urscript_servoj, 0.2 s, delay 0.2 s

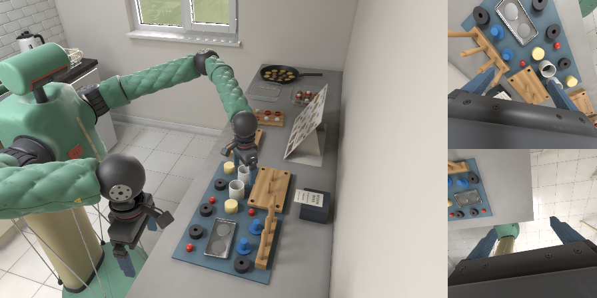R joints -14 124 24 106 123 -86 27, 653 -489 1311, 0 0 -100, 0 -100 0, 110. L joints 106 26 -100 93 -76 86 -77, 806 4 1135, 0 0 -100, -60 80 0, 110. Torso joints 689. Base. Camera 935 -865 1900, -18 78 -60, 98 21 -3
servoj([-0.2464, 2.1654, 0.4125, 1.8572, 2.1489, -1.5062, 0.4667]) # right
rq_move(0) # right
servoj([1.8549, 0.4519, -1.7493, 1.6258, -1.3290, 1.5043, -1.3485]) # left
rq_move(0) # left
set_torso([0.689])
set_base([0.000, 0.000, 0.0000])

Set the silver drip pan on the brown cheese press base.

servoj([-0.2470, 2.1643, 0.4115, 1.8592, 2.1472, -1.5042, 0.4677]) # right
servoj([1.8214, 0.4277, -1.8081, 1.6808, -1.3686, 1.4108, -0.9679]) # left
set_torso([0.690])
set_base([0.000, 0.000, -0.0003])
